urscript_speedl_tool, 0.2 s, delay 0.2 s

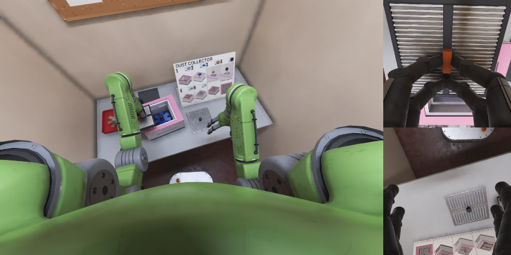R 160 590 263, 0 100 0, -100 0 -5, 126, tips 18 -74 147, 18 74 147, -18 74 147, -18 -74 147. L -286 637 363, 0 100 -1, -38 1 93, 6, tips 19 10 146, 18 -12 146, -18 -5 145, -18 5 145. Base. Camera 1622, 0 91 41, 100 0 0

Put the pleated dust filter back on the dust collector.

speedl(in_tool([0.000, -0.002, 0.000, 0.00, 0.00, 0.00]), a=5) # right
rq_move(0) # right
set_thumb([0.000, 0.000, 0.000]) # right
set_index([0.000, 0.000, 0.000]) # right
set_middle([0.000, 0.000, 0.000]) # right
set_ring([0.000, 0.000, 0.000]) # right
speedl(in_tool([-0.181, 0.039, 0.016, 0.01, -0.02, -0.07]), a=5) # left
rq_move(255) # left
set_thumb([0.000, 0.000, 0.000]) # left
set_index([0.000, 0.000, 0.000]) # left
set_middle([0.000, 0.000, 0.000]) # left
set_ring([0.000, 0.000, 0.000]) # left
set_base([0.000, 0.000, 0.00])
